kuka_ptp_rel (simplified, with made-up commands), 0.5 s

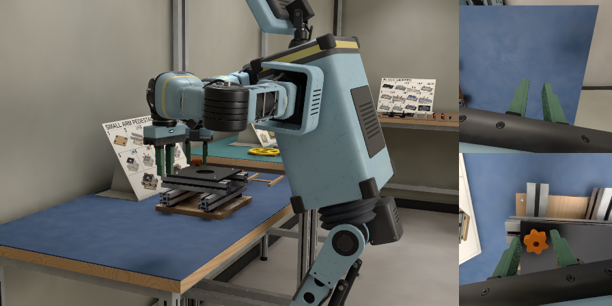R joints 115 22 -107 98 -86 75 148, 468 -76 139, -1 0 -100, -96 -28 1, 46. L joints 114 94 -92 134 92 -93 26, 302 414 212, 0 0 -100, 23 97 0, 22. Torso joints 466. Base. Camera -474 1698 525, 41 -89 -17, -91 -42 1

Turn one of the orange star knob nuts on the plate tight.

R: PTP_REL {A1 -0.81, A2 -0.20, A3 0.35, A4 -0.28, A5 -0.69, A6 0.41, A7 -36.68}
L: PTP_REL {A1 -0.33, A2 -0.14, A3 -0.38, A4 -0.15, A5 -0.29, A6 0.31, A7 -0.02}
SET_torso({t1 1.7})
